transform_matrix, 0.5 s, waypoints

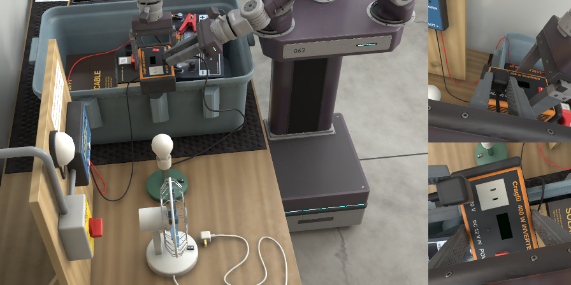R 188 -548 910, 22 0 -98, 2 -100 1, 96. L 241 -504 971, 0 -89 -46, -100 0 0, 25. Camera 1589 -517 2036, -69 6 -72, 11 99 -2
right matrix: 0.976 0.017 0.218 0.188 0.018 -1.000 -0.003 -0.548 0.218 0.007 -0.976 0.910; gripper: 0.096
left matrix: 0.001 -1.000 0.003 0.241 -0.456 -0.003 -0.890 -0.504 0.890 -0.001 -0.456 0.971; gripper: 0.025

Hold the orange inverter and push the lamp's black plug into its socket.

right matrix: 0.975 0.010 0.224 0.187 0.010 -1.000 0.000 -0.547 0.224 0.002 -0.975 0.911; gripper: 0.086
left matrix: 0.001 -1.000 0.006 0.235 -0.452 -0.005 -0.892 -0.533 0.892 -0.002 -0.452 0.965; gripper: 0.000
